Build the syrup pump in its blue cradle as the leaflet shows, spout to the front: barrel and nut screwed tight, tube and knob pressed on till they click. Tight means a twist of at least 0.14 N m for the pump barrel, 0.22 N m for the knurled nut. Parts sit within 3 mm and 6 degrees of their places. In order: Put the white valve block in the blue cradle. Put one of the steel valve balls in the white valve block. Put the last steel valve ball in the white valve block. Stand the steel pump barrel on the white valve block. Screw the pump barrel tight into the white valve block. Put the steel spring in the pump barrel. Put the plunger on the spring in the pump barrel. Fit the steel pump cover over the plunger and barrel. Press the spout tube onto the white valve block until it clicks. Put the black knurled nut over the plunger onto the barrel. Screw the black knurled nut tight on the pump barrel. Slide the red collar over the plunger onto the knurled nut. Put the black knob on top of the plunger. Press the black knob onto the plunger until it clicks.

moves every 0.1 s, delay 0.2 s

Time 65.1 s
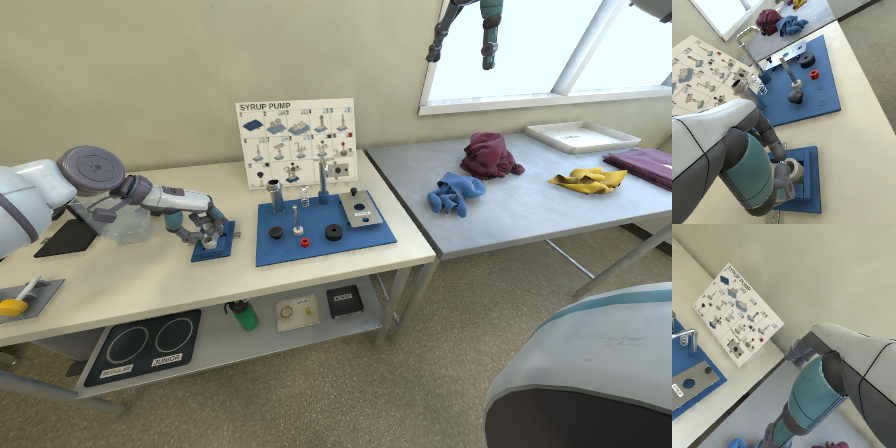C543 R569517407501600500447501585119t521486652i530630654m506630655e649515310 L411608356500600500420500440000t524456634i527429636m509445584e354540238

hold
L500501500
hold
hold
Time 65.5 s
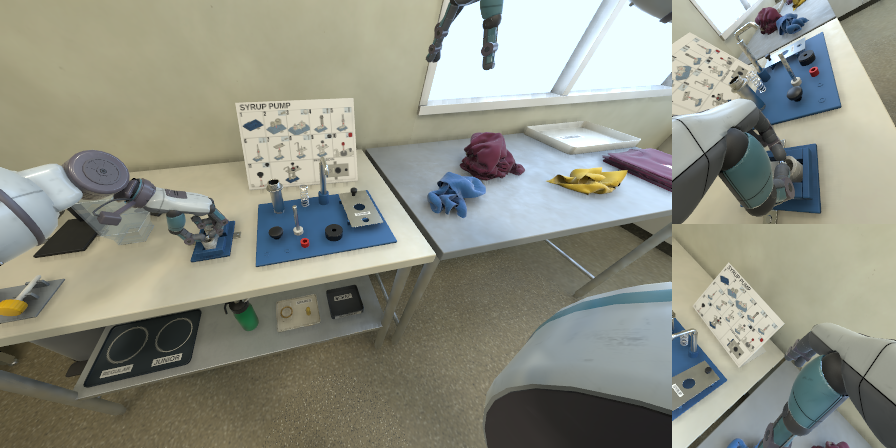C543 R569517407501600500447501585119t521486652i530630654m506630655e649515310 L411610357500600500420500440000t524456634i527429636m509445584e354541238

Lt500499499i500501499
Lt499500500i500501500
Lt500501500i500499500
Lt500501500
Lt501502500i500498500
Lt500505500i499494500m500500504
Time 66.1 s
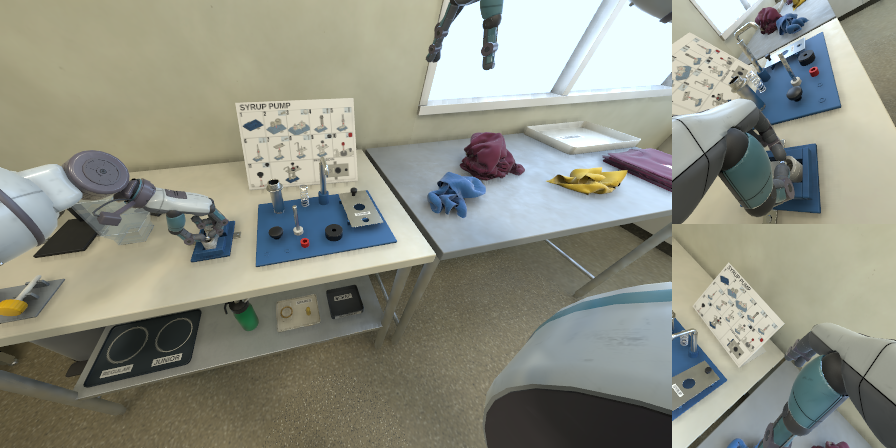C543 R569517407501600500447501585119t521486652i530630654m506630655e649515310 L411610357500600500420500440000t524456634i527429636m509445584e354541238

Lt500507500i499492500m500500506
Lt500509500i499491499m500500506
Lt500505499m500500504
Lm500500503
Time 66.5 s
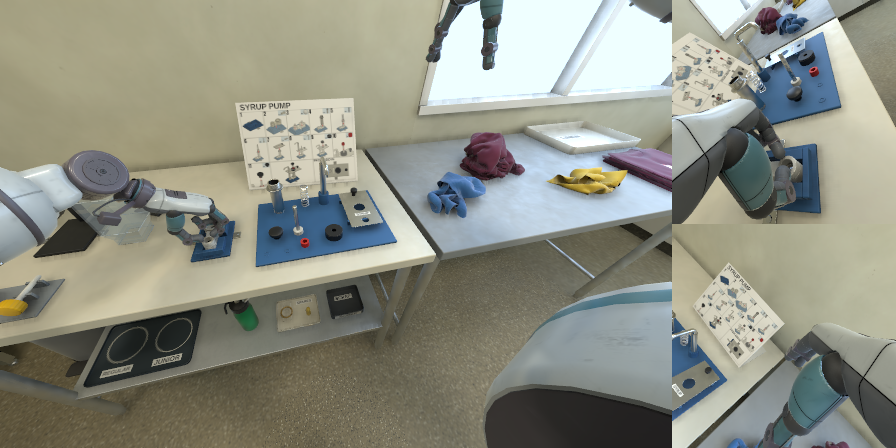C543 R569517407501600500447501585119t521486652i530630654m506630655e649515310 L411610357500600500420500440006t524461634i526424636m509445588e354541238

hold
hold
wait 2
L500497500
L500492500
